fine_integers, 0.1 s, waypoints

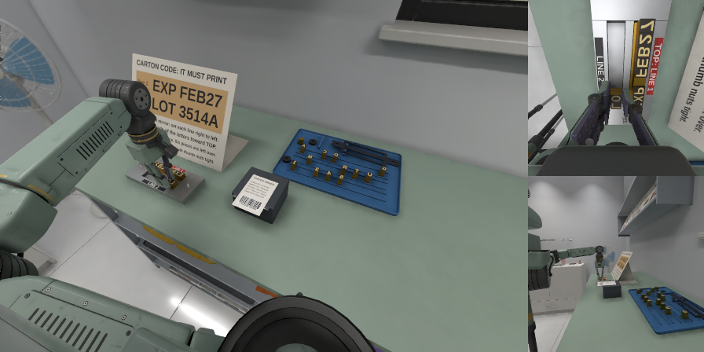R 523 444 868, 0 0 -100, 100 -10 0, 17. Base. Head 21 46. Camera 231 28 1319, 64 24 -73, 35 -94 0
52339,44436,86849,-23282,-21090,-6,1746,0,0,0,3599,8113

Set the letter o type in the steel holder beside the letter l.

52474,44334,86847,-23224,-21236,-58,1179,14,-37,-3,3555,8106
